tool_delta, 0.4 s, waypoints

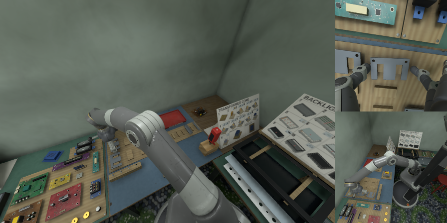R -387 711 428, -2 100 2, -51 -2 86, 101, tips 0 -64 176, 30 124 157, 0 60 178, -30 122 159. Base. Camera 735, 0 68 73, 100 0 0

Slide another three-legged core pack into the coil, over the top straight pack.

R500498501499500500473t500531497i500491507m500456493r500493505 B500500500
